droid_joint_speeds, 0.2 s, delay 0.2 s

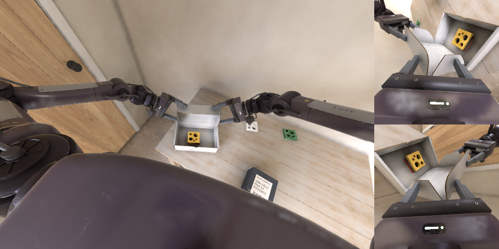R joints 92 35 -122 86 -14 42 -17, 507 1 987, -17 81 -57, 13 59 80, 91. L joints 72 80 -100 112 -23 24 -23, 457 187 987, 26 -78 -57, -42 44 -80, 90. Torso joints 805. Base. Camera 119 24 1500, 48 17 -86, 34 -94 0

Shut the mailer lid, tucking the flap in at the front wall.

[-0.03, 0.10, -0.26, 0.25, 0.20, -0.16, -1.10, 0.18, -0.19, 0.03, -0.20, 0.09, 0.23, -0.03, -1.23, 0.19, -0.006, 0.000, 0.000, 0.00]
